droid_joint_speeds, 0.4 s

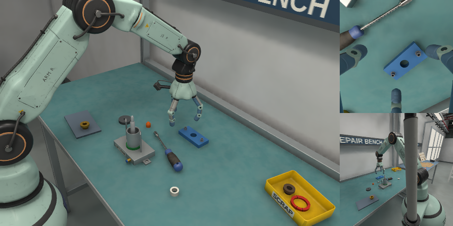R joints 7 30 87 1 56 -20, 530 -69 975, -2 0 -100, 98 22 -2, 94, tips 0 -55 147, 48 28 147, -48 28 147. Torso joints 278. Base. Camera -123 -710 1591, 57 61 -55, 74 -67 3

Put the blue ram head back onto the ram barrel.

[0.06, 0.44, -0.58, 0.03, 0.15, 0.43, 0.34, 0.000, 0.000, 0.000, 0.000, 0.000, 0.000, 0.000, 0.000, 0.000, 0.000, 0.000, 0.000, 0.000]
